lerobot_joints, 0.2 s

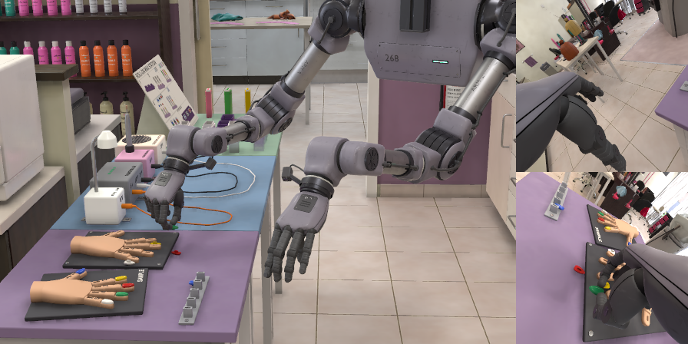R joints -4 37 99 38 -55 0, 473 -458 44, 2 1 -100, 99 10 2, 2, tips 15 33 109, 22 55 110, 5 45 63, -12 43 56, -28 40 51. L joints 33 -17 74 159 63 -168, 675 17 139, 14 -4 -99, -99 -11 -14, 96, tips 15 12 123, 26 -105 124, 5 -106 125, -16 -106 122, -40 -102 103. Torso joints 498. Base. Camera 1788 748 739, -78 -55 -30, -57 82 -2
{"right_j1.pos": -4.1, "right_j2.pos": 37.5, "right_j3.pos": 98.8, "right_j4.pos": 38.0, "right_j5.pos": -54.9, "right_j6.pos": -0.5, "right_grip.pos": 2, "right_thumb_x.pos": 14.9, "right_thumb_y.pos": 33.0, "right_thumb_z.pos": 109.1, "right_index_x.pos": 21.6, "right_index_y.pos": 55.3, "right_index_z.pos": 110.4, "right_middle_x.pos": 5.0, "right_middle_y.pos": 44.5, "right_middle_z.pos": 63.1, "right_ring_x.pos": -11.8, "right_ring_y.pos": 42.7, "right_ring_z.pos": 55.8, "right_little_x.pos": -27.7, "right_little_y.pos": 40.0, "right_little_z.pos": 50.8, "left_j1.pos": 33.0, "left_j2.pos": -16.7, "left_j3.pos": 73.5, "left_j4.pos": 159.4, "left_j5.pos": 62.6, "left_j6.pos": -167.6, "left_grip.pos": 100, "left_thumb_x.pos": 15.0, "left_thumb_y.pos": 12.0, "left_thumb_z.pos": 123.1, "left_index_x.pos": 25.9, "left_index_y.pos": -105.5, "left_index_z.pos": 124.4, "left_middle_x.pos": 5.0, "left_middle_y.pos": -106.2, "left_middle_z.pos": 125.3, "left_ring_x.pos": -16.1, "left_ring_y.pos": -106.3, "left_ring_z.pos": 121.7, "left_little_x.pos": -39.7, "left_little_y.pos": -102.0, "left_little_z.pos": 103.2, "t1.pos": 498.2, "forward.pos": 0.0, "left.pos": 0.0, "turn_left.pos": 0.0}

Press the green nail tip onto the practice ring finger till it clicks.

{"right_j1.pos": -3.6, "right_j2.pos": 38.2, "right_j3.pos": 98.3, "right_j4.pos": 40.6, "right_j5.pos": -55.0, "right_j6.pos": -3.4, "right_grip.pos": 0, "right_thumb_x.pos": 15.9, "right_thumb_y.pos": 40.0, "right_thumb_z.pos": 106.0, "right_index_x.pos": 20.6, "right_index_y.pos": 48.3, "right_index_z.pos": 106.3, "right_middle_x.pos": 5.0, "right_middle_y.pos": 44.6, "right_middle_z.pos": 63.7, "right_ring_x.pos": -11.5, "right_ring_y.pos": 41.9, "right_ring_z.pos": 56.4, "right_little_x.pos": -27.3, "right_little_y.pos": 39.2, "right_little_z.pos": 51.4, "left_j1.pos": 32.9, "left_j2.pos": -16.6, "left_j3.pos": 73.5, "left_j4.pos": 159.4, "left_j5.pos": 62.6, "left_j6.pos": -167.6, "left_grip.pos": 100, "left_thumb_x.pos": 15.0, "left_thumb_y.pos": 11.9, "left_thumb_z.pos": 123.1, "left_index_x.pos": 25.9, "left_index_y.pos": -105.4, "left_index_z.pos": 124.4, "left_middle_x.pos": 5.0, "left_middle_y.pos": -106.2, "left_middle_z.pos": 125.3, "left_ring_x.pos": -16.1, "left_ring_y.pos": -106.3, "left_ring_z.pos": 121.7, "left_little_x.pos": -39.7, "left_little_y.pos": -102.0, "left_little_z.pos": 103.2, "t1.pos": 498.2, "forward.pos": -0.1, "left.pos": 0.0, "turn_left.pos": 0.0}
